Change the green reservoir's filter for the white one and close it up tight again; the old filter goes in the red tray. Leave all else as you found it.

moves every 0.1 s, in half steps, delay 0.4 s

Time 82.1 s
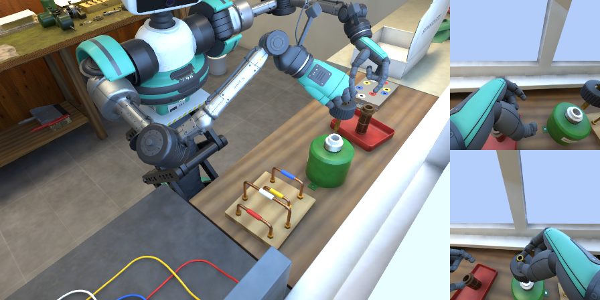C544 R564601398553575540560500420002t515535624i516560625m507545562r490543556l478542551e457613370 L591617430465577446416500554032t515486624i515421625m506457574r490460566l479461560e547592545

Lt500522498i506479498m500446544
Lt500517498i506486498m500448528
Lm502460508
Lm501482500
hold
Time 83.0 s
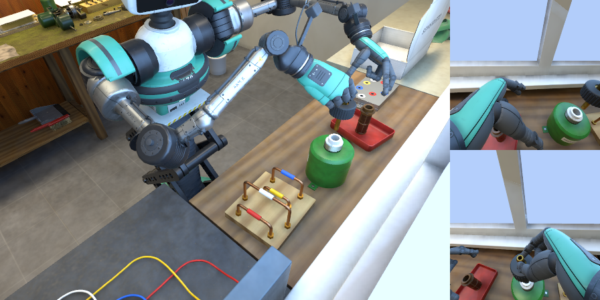C544 R564601398553575540560500420002t515535624i516560625m507545562r490543556l478542551e457613370 L591617430465577446416500554096t515512623i524395624m506396625r490460566l479461560e547592545

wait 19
Rt503514495
hold
hold
hold
hold
hold
hold
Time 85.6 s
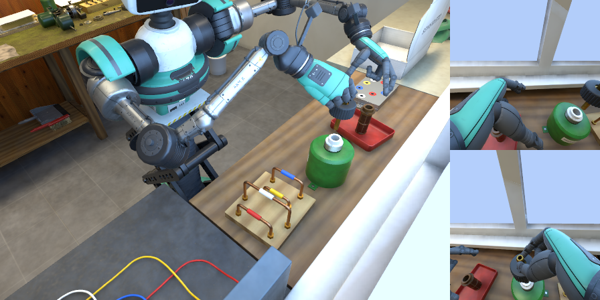C544 R564601398553575540560500420003t516535624i516560625m507545562r490543556l478542551e457613370 L591617430465577446416500554096t515512623i524395624m506394626r490460566l479461560e547592545

hold
hold
hold
hold
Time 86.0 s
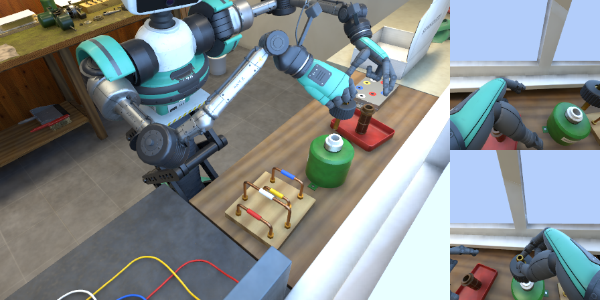C544 R564601398553575540560500420002t516535624i516560625m507545562r490543556l478542551e457613370 L591617430465577446416500554096t515512623i524395624m506394626r490460566l479461560e547592545

R498512499502500497500
R498526496504500495500t501514496
R497540495504500495500
R497540495502500494500
R498540499
R500540500
R499548502
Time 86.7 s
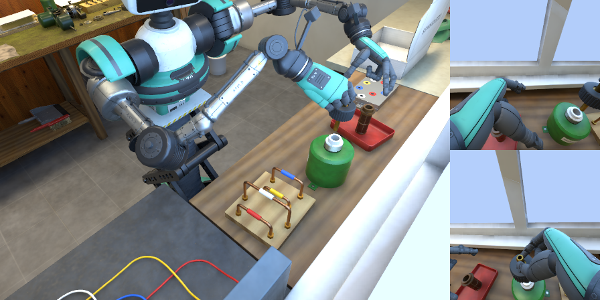C544 R564604398554573541560500420003t516535624i516560625m507545562r490543556l478542551e456615370 L591617430465577446416500554096t515512623i524395624m506394626r490460566l479461560e547592545

R499554502e484524497
R497552500
R498546499 L500498500
R498536499
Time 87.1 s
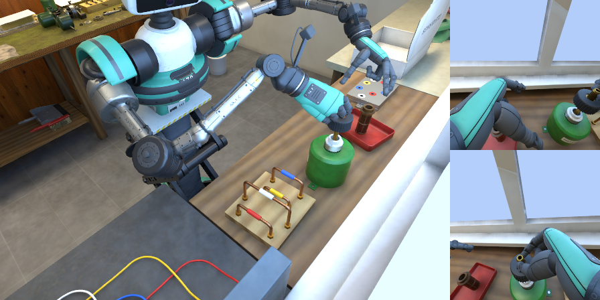C544 R564612397556572542560499420003t516535624i516560625m507545562r490543556l478542551e453621370 L591617430465577446416500554096t515512623i524395624m506394626r490460566l479461560e547592545

R500528500
R499520502
R499518502
R498512499
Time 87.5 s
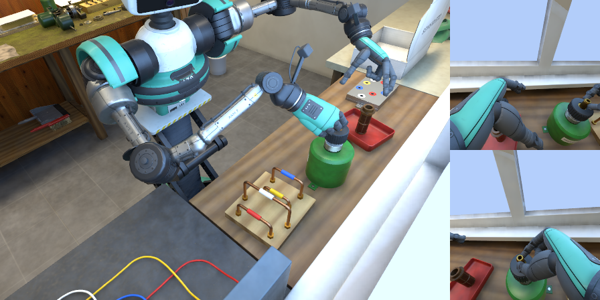C544 R564623397556572542560499420003t516535624i516560625m507545562r490543556l478542551e449626369 L591617430465577446416500554096t515512623i524395624m506394626r490460566l479461560e547593545

hold
hold
Rt500514495
R500500500
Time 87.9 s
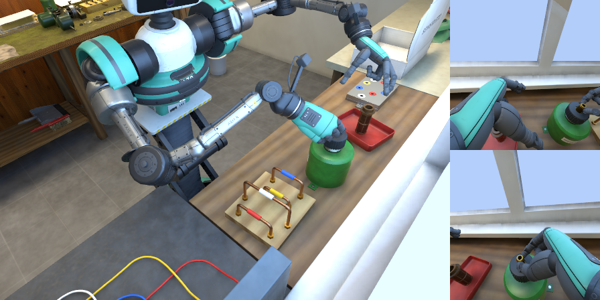C544 R564628397556572542560499420003t516535624i516560625m507545562r490543556l478542551e448629370 L591617430465577446416500554096t515512623i524395624m506394626r490460566l479461560e547593545

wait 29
Rt499514495
hold
hold
hold
hold
hold
hold
hold
hold
hold
hold
hold
hold
hold
Rt500510497i502491497 Lt500491502i500506501m500504500
Rt500502499i500498499 Lt500485502i500511501m500509500
Rt500499500i500501500 Lt500486501i500513501m500511500
Rt500499500i500501500 Lt500496500i500504500m501511500
Rt500498500i500502500 Lt500497500i500504500m501505500
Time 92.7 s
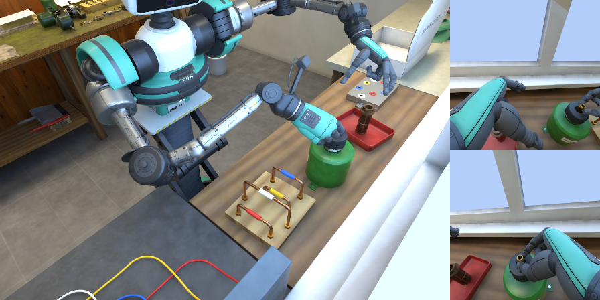C544 R564628397556572542560499420002t516535624i516560625m507545562r490543556l478542551e448629370 L591617430465577446416500554096t515512623i524395624m506394626r490460566l479461560e548593545

Rt500498500i500502500 Lm500505500
R500500500t500492500i500507500m500500502r500499502l500499501 Lt500494500i500501500m499500500
Rm500497504r501496503l501497503 Lt500501500m500501500
Rt499494500i499505500m500497508r500499505l500499504 Lt500499500i500501500m500502500
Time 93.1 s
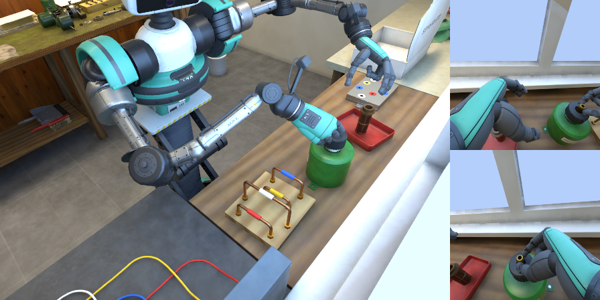C544 R564628397556572542560499420005t516533624i516561625m507545562r490543556l478542551e448629370 L591617430465577446416500554077t515498625i524407626m506405625r490460566l479461560e548593545

Rm500498508r500499504l500499503 Lt500494500i500504500m500505500r500500498l500500499
R496496499m499500506r500502505l501499506 L497500498503498500500t500500499i500501500m500501500r500500501l500501500
R488484493m499501504r500499505 L490498490507490501500t500502500r500500501
R475472483r500499504 L482496478513480500500r500500501l500500501
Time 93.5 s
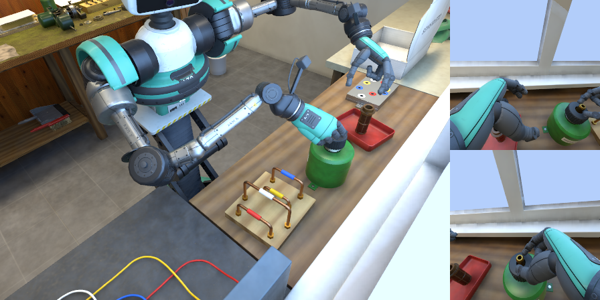C544 R564628397556572542560499420014t516527624i516567625m507545564r490541557l478541552e448629370 L591617430465577446416500554072t515495625i524408626m506408626r490460566l479461560e548593545

R458460469500502500500e488494490 L469494462521466499500t500502500e516468467
R441456458500506500500m500501501r500500501e461484469 L458492451528454500500
R423460446500514500500e443484459 L452488441534446502500
R409468438500518500500e430488459 L452490438536442506500
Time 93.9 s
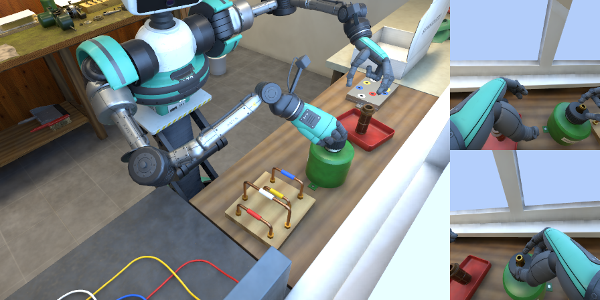C544 R563628397556572542560499420016t515525624i515569625m506543572r490541564l479539558e447629370 L591617430467578447415499552069t515495624i524410626m506411626r490460566l479461559e548592544

R403472435502520501500e425496468 L453490434537440509500
R405472437502522501500e423492472 L454490435534440515500
R409474440502520501500 L453492437532440518500
R420478449500518500500 L455494438531440522500
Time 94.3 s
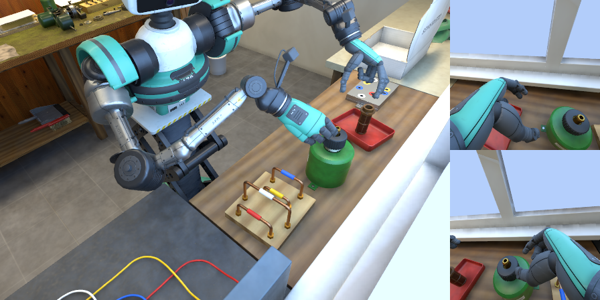C544 R553619389558572539556499417017t515524624i515570625m506543574r490540566l479539559e440627364 L584616422480587454404491525072t515497624i524410626m506410625r490460566l479461560e552584534

R440484462499512502500 L456496439530440524500
R463490476499508502500 L458500443526440526500
R484494488502504501500 L467512455518440522500
L477528471512436517500e469508414
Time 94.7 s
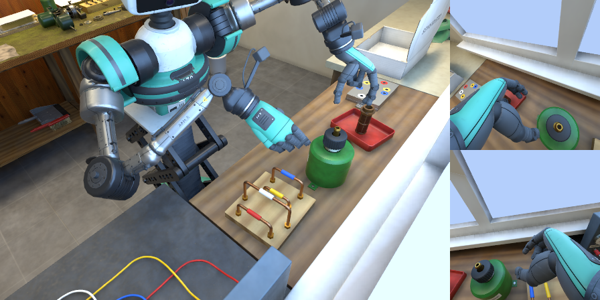C544 R534614376563571530544500410017t515524624i515570625m506544574r490540566l479539559e424626358 L575615410489595470403482481072t515497624i524410626m506410625r490460566l479461560e555570506

L487542487505434509500e475504444
R500500503 L493550497500432503500e486510463
L497550500500434500500e493518474
L499546502500438500500e491510480
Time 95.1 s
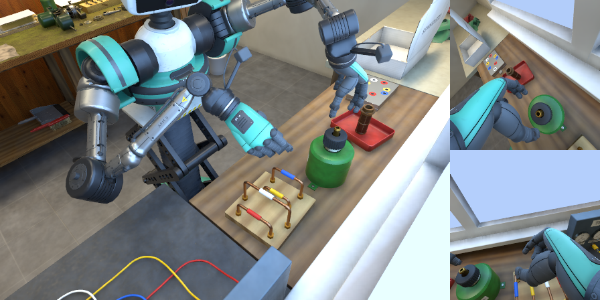C544 R525612370565572526538500407017t515524624i515570625m506544574r490540566l479539559e417625357 L567615399483597481424475441072t515497624i524410626m506410625r490460566l479461560e549567478

L497534500500452500500e491504483
L497526500498466499500
L497522500500482500500
L502524501
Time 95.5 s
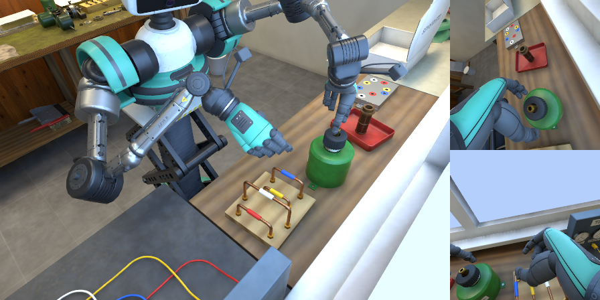C544 R525612370565572526537500407017t515524624i515570625m506544574r490540566l479539559e417625357 L565624397489597477459474412072t515497624i524410626m506410625r490460566l479461560e546570469

L502526501
L502524501
hold
hold
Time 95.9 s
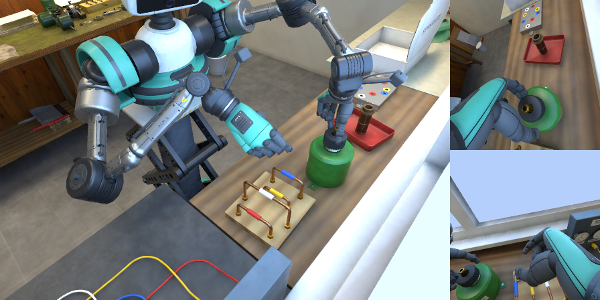C544 R525612370565572526537500407017t515524624i515570625m506544574r490540566l479539559e417625357 L565630397496597475483474405072t515497624i524410626m506410625r490460566l479461560e545571466

hold
Lt500496500i500502500m500504500
Lt500490500i500508500m500509500
Lt500488500i500510500m500512500
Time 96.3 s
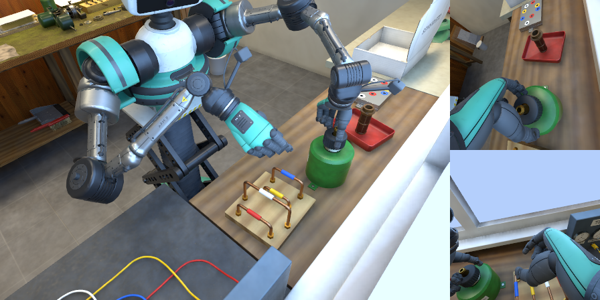C544 R525612370565572526537500407017t515524624i515570625m506544574r490540566l479539559e417625357 L565635397496597475484475405072t515497624i524410626m506410625r490460566l479461560e545573466

Lt500490500i500510500m500505500
Lt500501500i500498500m500499500
Lt500489499i499504499m500506498r500500499l500500499
L498500499t502471494i499513498m500516496r500500497l500500497
Lt504456486i498524496m500524493l501500497
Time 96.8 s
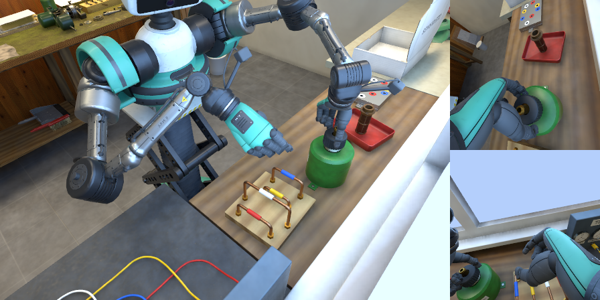C544 R525612370565572526537500407017t515524624i515570625m506544574r490540566l479539559e417625357 L565635397496597475484475405058t515488624i524415626m506416626r490460566l479461560e545573466

L498498499500508500500t504457486r500500497
L500498500500526500500t503457485i498525496m499526493r500500497l501499497
L501498498497552500500t503460487i498523496m499524493r500500497
L504498498497582500500t501465490i498520497m499521495r500500497l500500498e512484533
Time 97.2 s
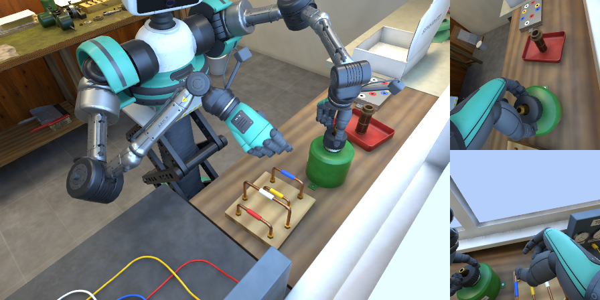C544 R525612370565572526537500407017t515524624i515570625m506544574r490540566l479539559e417625357 L565635397496597475484475405054t515486624i524416625m506417625r490460565l478461559e545573466

L504498498497604500500t501470492i498517498m500518496r500500497l500500498
L504498495498614499500t500475495i499514499m501516497l500500498e517482547
L502498494500616500500t500479496i499512499m501514498r500499497l500499498
L503498493500616500500t500482497i499511499m500512498l500499498
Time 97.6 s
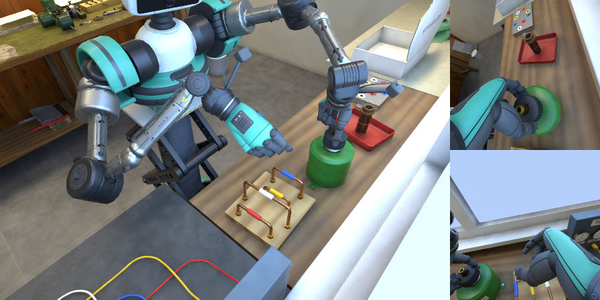C544 R525612370565572526537500407017t515524624i515570625m506544574r490540566l479539559e417625357 L565635397491597477468475409052t516484624i524417625m506418625r490460561l479460555e546573468

L501498493499616502500t501483497m500513498e522502553
L501498493499614502500t502480496i499512499m500514497r499499499l500499499
L498498493499614502500t504474495i499514499m500516497
L498498493499616502500t504468493i499516498m500518496r499498499e518518545
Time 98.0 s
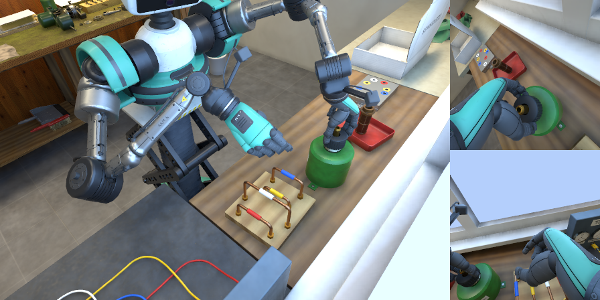C544 R525612370565572526538500407017t515524624i515570625m506544574r490540566l479539559e417625357 L565635398478597489414475455053t514485624i524417625m506417625r490460558l479460553e549570476

L496498492499616502500t504467492i499516498m500518496
L495498493499614502500
L495498493499614502500t504468493i499514498m501517496
L494498495502616501500t504469493m501516496e509530505
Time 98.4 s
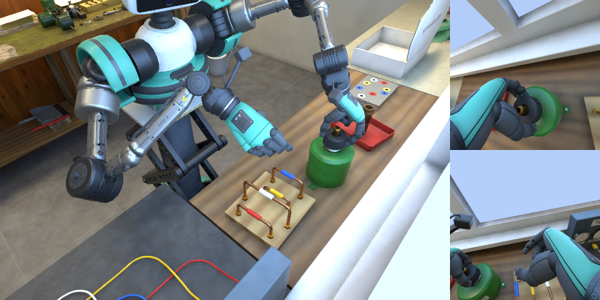C544 R526612370565572526538500407017t515524624i515570625m506544574r490540566l479539559e417625357 L565635397476597509408474529053t514486624i524418625m505418625r490459556l478458551e553572486

L494498495502616501500t503471494i499512499m501514497
L493498497502616501500t502473494i499511499m500513497
L491498498502614501500t501474495m500512497
L491498498502616501500i499510499e495526455
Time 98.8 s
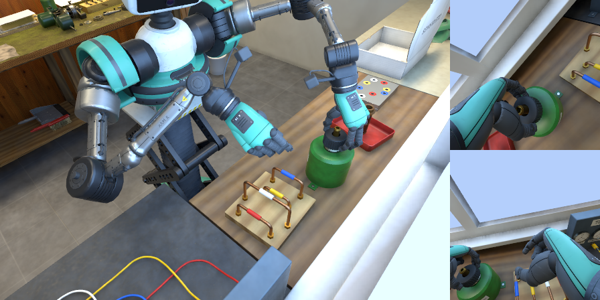C544 R526612370565572526537500407017t515524624i515570625m506544574r490540566l479539559e417625357 L565635397489597523456474586053t514487624i524419625m505419625r490457556l478458551e557577492

L492498501503616502500t500475495e489518443
L492498501503616502500m500511498
L493500502503616500500
L492500504503616500500t499473495i498511499m500512497e477508436
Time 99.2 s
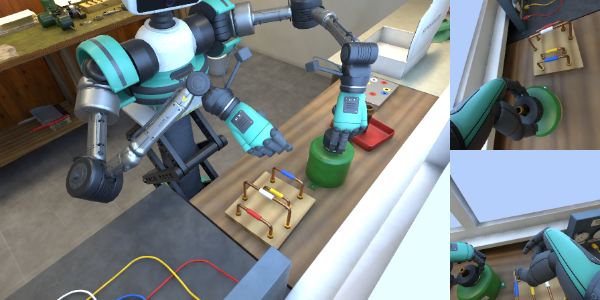C544 R526612370565572526537500407017t515524624i515570625m506544574r490540566l479539559e417625357 L565635397509597524530474592053t516487624i524419625m506420625r490457556l478458551e558584489

L493500505503616500500e474500436
L496500505504616501500t499472494i498512499m500513497e471496441
L496498505504610498500t499471494
L498498503504590498500i499513499m500514497
